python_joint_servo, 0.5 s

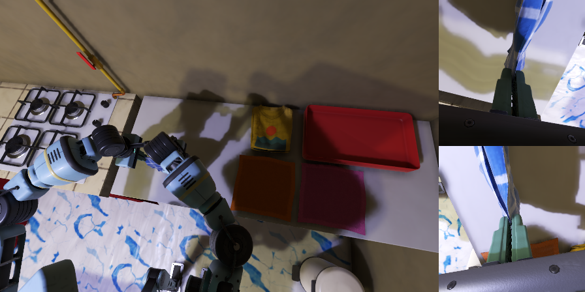R joints 115 12 -70 66 75 -103 -39, 624 -81 194, 8 0 -100, 100 0 8, 3. L joints 132 14 -101 65 102 -86 -39, 626 85 193, 7 0 -100, -100 -1 -7, 4. Torso joints 382. Base. Camera 455 -320 898, 33 16 -93, 16 -98 -11
right.servo_j([2.015, 0.212, -1.225, 1.148, 1.312, -1.802, -0.685])
right.gripper.move(0.003)
left.servo_j([2.306, 0.237, -1.771, 1.138, 1.778, -1.494, -0.687])
left.gripper.move(0.004)
torso.move(0.382)
base.move(0.000, 0.000, 0.000)

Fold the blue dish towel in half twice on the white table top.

right.gripper.move(0.004)
left.servo_j([2.306, 0.237, -1.770, 1.137, 1.778, -1.495, -0.688])
